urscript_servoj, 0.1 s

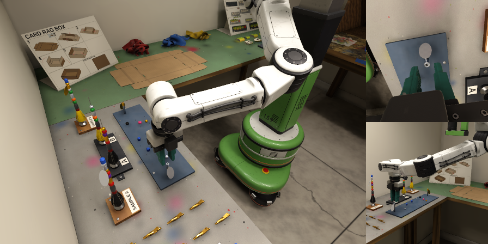R joints -63 71 93 78 -72 -83 -107, 828 172 913, 0 0 -100, 100 0 0, 25. Torso joints 508. Base. Camera 1029 573 1447, -42 -63 -65, -84 55 0
servoj([-1.0910, 1.2448, 1.6272, 1.3582, -1.2616, -1.4496, -1.8687])
rq_move(187)
set_torso([0.508])
set_base([0.000, 0.000, 0.0000])

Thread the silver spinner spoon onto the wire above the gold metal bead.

servoj([-1.0909, 1.2409, 1.6291, 1.3551, -1.2576, -1.4453, -1.8645])
set_base([0.000, 0.000, 0.0001])
